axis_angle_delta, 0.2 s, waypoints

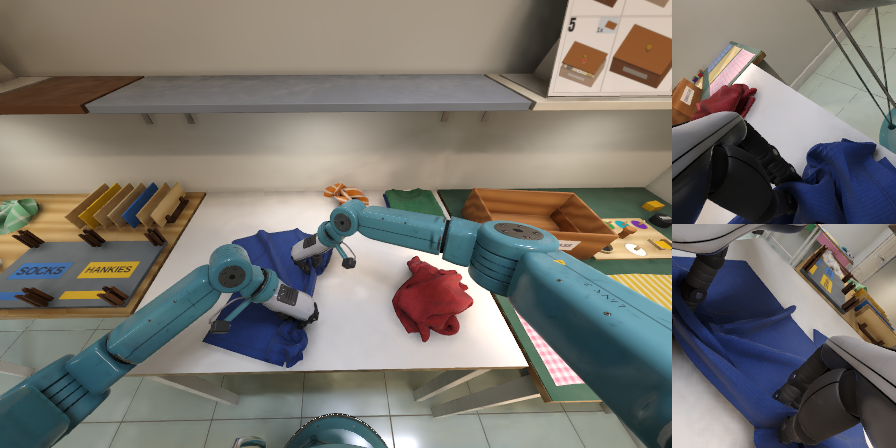R 500 66 805, 1 -1 -100, 6 100 -1, 0, tips -4 35 123, 20 42 122, 5 49 126. L 358 76 809, 1 0 -100, 11 99 0, 0, tips 6 -35 124, 21 -46 124, 6 -53 127. Base. Head -1 46. Camera 162 -3 1339, 69 -1 -72, -2 -100 0

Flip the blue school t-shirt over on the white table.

right position: -0.9 0.7 0.3; rotation: 0.35 0.41 0.84 1.1; thumb: 2.1 3.8 -1.5; index: -0.2 -1.4 -0.8; middle: 0.1 -1.2 -0.7
left position: -1.0 0.1 -0.1; rotation: 0.09 0.85 -0.51 0.8; thumb: 1.3 -3.4 -1.5; index: -0.3 1.8 -1.0; middle: -0.1 1.4 -0.8
base: 0.0 0.0 0.0
